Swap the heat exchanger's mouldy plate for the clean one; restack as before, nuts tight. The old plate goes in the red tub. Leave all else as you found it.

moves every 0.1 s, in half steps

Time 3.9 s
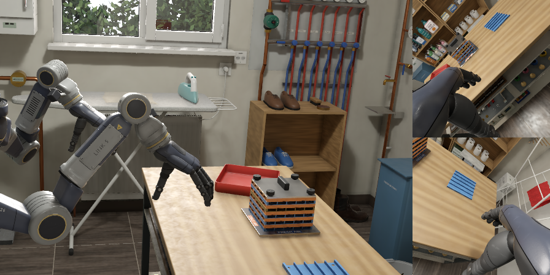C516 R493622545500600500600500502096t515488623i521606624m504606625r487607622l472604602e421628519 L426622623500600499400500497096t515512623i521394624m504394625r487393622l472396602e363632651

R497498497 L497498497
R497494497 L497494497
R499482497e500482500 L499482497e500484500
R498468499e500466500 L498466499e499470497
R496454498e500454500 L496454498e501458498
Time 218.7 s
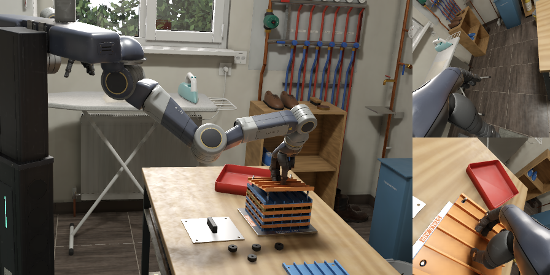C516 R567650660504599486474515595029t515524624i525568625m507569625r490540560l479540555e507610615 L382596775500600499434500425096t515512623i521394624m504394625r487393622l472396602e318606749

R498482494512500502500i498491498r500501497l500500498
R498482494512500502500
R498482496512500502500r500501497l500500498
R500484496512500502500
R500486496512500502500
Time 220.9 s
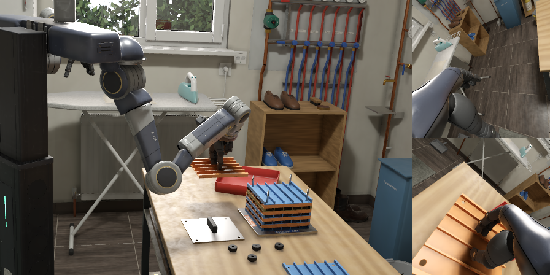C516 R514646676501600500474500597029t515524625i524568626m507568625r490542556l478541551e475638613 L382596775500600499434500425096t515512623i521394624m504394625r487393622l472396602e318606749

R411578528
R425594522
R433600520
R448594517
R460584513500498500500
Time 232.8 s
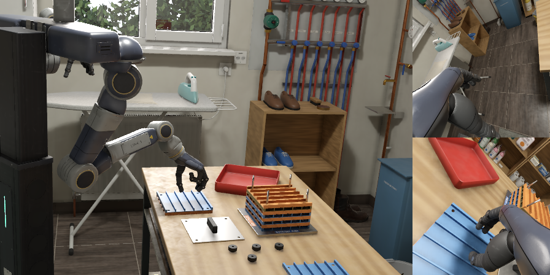C516 R496670682501600499594499534043t515518624i524575626m506576626r490541561l478539556e415641623 L381596775500600499434500425096t515512623i521394624m504394625r487393622l472396602e318606749

R581422470500452502500l500501503
R593420468502446500500r500500502l501500502
R595422468502442500500
R599432464500438500500
R603446463500436500500r500499501
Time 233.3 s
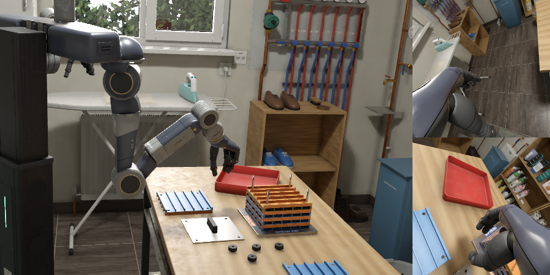C516 R523649674501600499561500579042t515518624i523575626m506576626r490541565l479539560e450647632 L382596775500600499434500425096t515512623i521394624m504394625r487393622l472396602e318606749

R609464461500432502500e660466486
R615480459500430502500
R611490459502432500500
R605494463502436498500
R595498466500442498500
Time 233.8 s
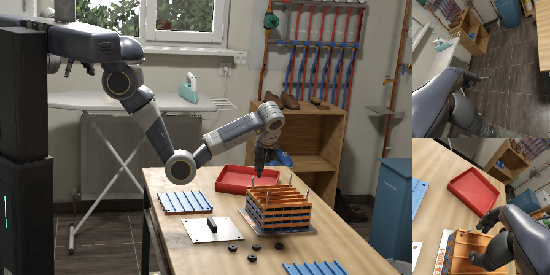C516 R553645664500600500503500600042t515518624i523575626m506576626r490540566l479539560e489633627 L382596775500600499434500425096t515512623i521394624m504394625r487393622l472396602e318606749

R583500470500450500500
R569502474500458500500
R548504481500470498500
R526504489500482498500
R510502496
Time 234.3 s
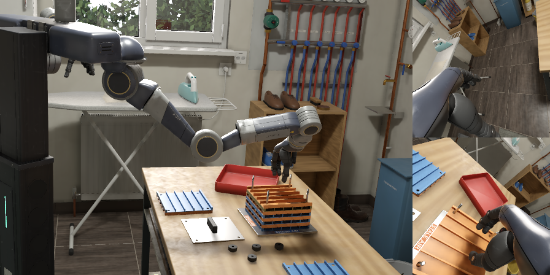C516 R568646659500600500473500596042t515518624i523575626m506576626r490540566l479539560e506615625 L382596775500600499434500425096t515512623i521394624m504394625r487393622l472396602e318606749

hold
hold
hold
R498512498500500500500
R496526498
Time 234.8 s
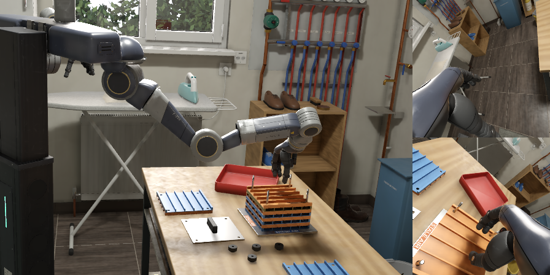C516 R568648659500600500474500596042t515518624i523575626m506576626r490540566l479539560e506615626 L382596775500600499434500425096t515512623i521394624m504394625r487393622l472396602e318606749

R496542498
R498554498
R498552498
R498540498
R498526498
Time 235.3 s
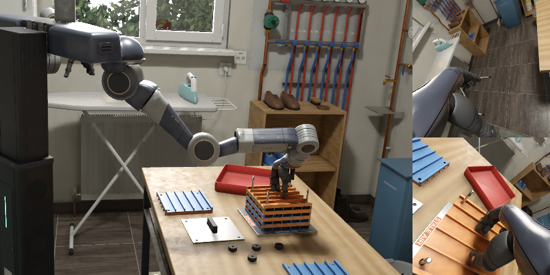C516 R567660659500600500474500596042t515518624i523575626m506576626r490540566l479539560e504618626 L382596775500600499434500425096t515512623i521394624m504394625r487393622l472396602e318606749

R496514500
R498504500
hold
Ri501501500
R498504498t500504500i501496500m500496500
Rt500505500i500495500m500495500
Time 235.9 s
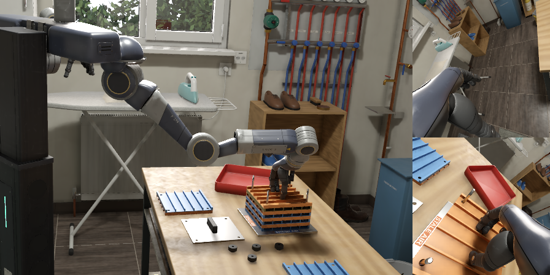C516 R567661659500600500473500596040t515519624i524574626m506574625r490540566l479539560e504618626 L382596775500600499434500425096t515512623i521394624m504394625r487393622l472396602e318606749

Rm500495500
Rt500504500i500494500m500495500
Rt500504500i500494500m500495500
Rt500499500i500494500m500495500
Ri500493500m500500499
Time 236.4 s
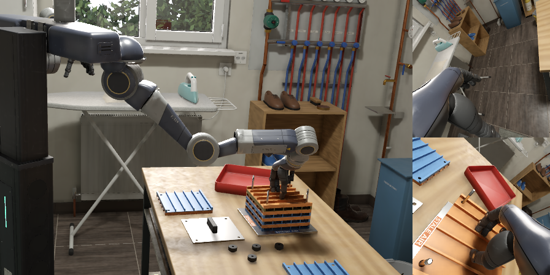C516 R567660659500600500473500596032t515521625i524569626m506568626r490540566l479539560e504618626 L382596775500600499434500425096t515512623i521394624m504394625r487393622l472396602e318606749

Ri500493500
Rt500501500i500497500m500499500
Rt500508499i499496499m500496500l500501499
Rt501514498i499494498m500493499r500500497l500500498
Rt501516496i498491497m499492497l501500497
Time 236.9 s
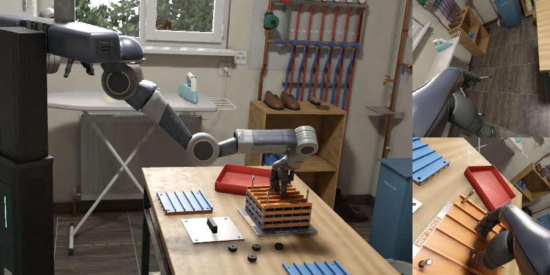C516 R567660659500600501474499596030t515522624i524567626m507567626r490540564l479539559e504618626 L382596775500600499434500425096t515512623i521394624m504394625r487393622l472396602e318606749

Rt501515497r500500497l501500497
R498500496t501515496i499490497m499491497r500500497
R500492496t501515497r500500497l501500497
R500476496
R498454496r500500497l500500498
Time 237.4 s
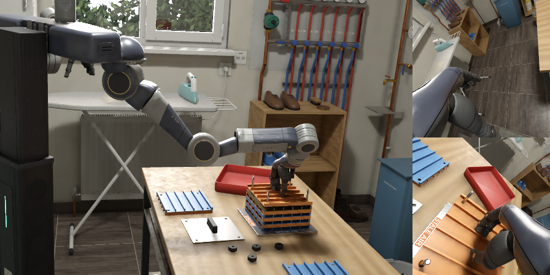C516 R567658659500600500473500596029t515523624i524567626m506567625r490540560l480539554e504618626 L382596775500600499434500425096t515512623i521394624m504394625r487393622l472396602e318606749

R498442496l500500498
R498438496
R500448496r500501498l500501498
R500464496
R496480496
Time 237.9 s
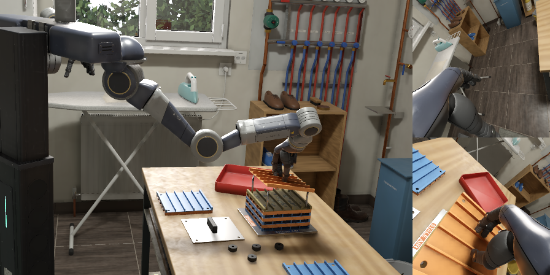C516 R568646659500600500474500596028t514523624i524567626m506566625r490541557l479540552e506615626 L382596775500600499434500425096t515512623i521394624m504394625r487393622l472396602e318606749

Rt503515497r500501499l500501499
hold
R496496496
Rt500506499i499496500m500497500r499501499l500501500
Rm500498500
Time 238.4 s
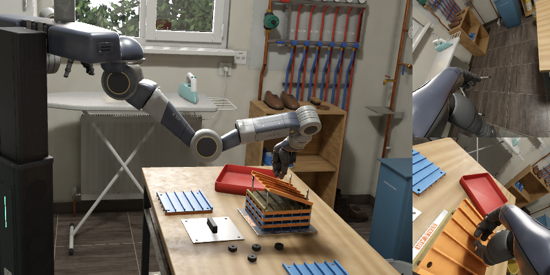C516 R567645659500600500474500596003t516538621i523556623m506558623r490542556l478541551e506615626 L382596774500600499433500425096t515512623i521394624m504394625r487393622l472396602e318606749

R500500502t498495503i501501502m501500503r500499510l501498509
R500498502t499496503i501500502m501500502
Rt499498503m501499502
Rt500503500i500496500m500496500l500500502
Rt500506500i500494500m500495500
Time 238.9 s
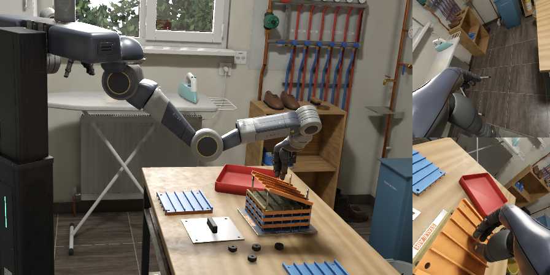C516 R567645659500600500474500596003t515537624i524555625m506556625r490541566l479539560e506615626 L382596775500600499434500425096t515512623i521394624m504394625r487393622l472396602e318606749

Rt500506500m500495500
Rm500496500
Rt500502499i500497499m500499499 B499498501
Rt501507497i499496498m499496498r500500498l500500499 B500500500
Rt501513495i498493497m499494497r500500497l500500497
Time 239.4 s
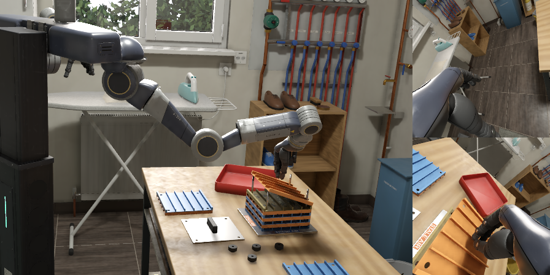C516 R568645659500600500473500596000t515542624i524550625m506551625r490541566l479539559e507615626 L382596774500600500434500425096t515512623i521394624m504394625r487393622l472396602e318606749

Rt502515495i498493497m499493497l501500497
Rr500500497
Rr500500497l501501497
hold
Rt501511495i498494498r500500497l500500498
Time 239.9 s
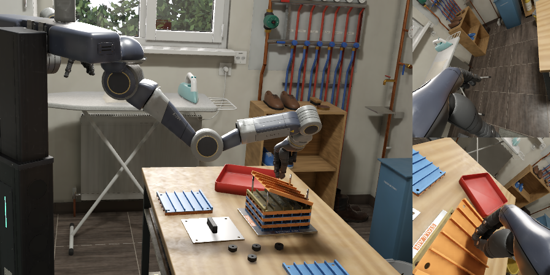C516 R567645659500600500474500596000t515544624i524550625m506550624r490541561l479540555e506615626 L382596775500600499434500425096t515512623i521394624m504394625r487393622l472396602e318606749

Rr500500497l500500498
Ri498494498l500500498
Rr500501497l500501498
Rm500495498l500501498
Rt501511495i499495498
Rm499496498r499501499l500501499
hold
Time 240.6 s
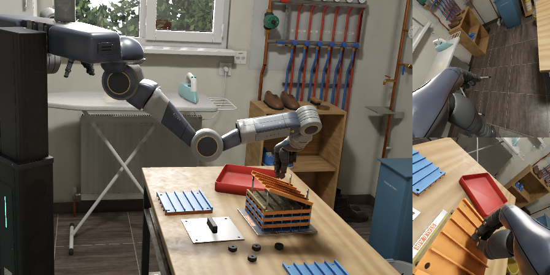C516 R567645659500600500474500596000t515543623i524549625m506550625r490542557l478541551e506615626 L382596775500600499434500425096t515512623i521394624m504394625r487393622l472396602e318606749

Rt502510496r499501499
Rt501507497i499498499m500499499r500501500
Rt501493500i501509501m501510501r500499504l500499501
Rt500478501i502521501m500520501r500498508l501498506
Rt500473501i501525501m500523501r500499506l501498507
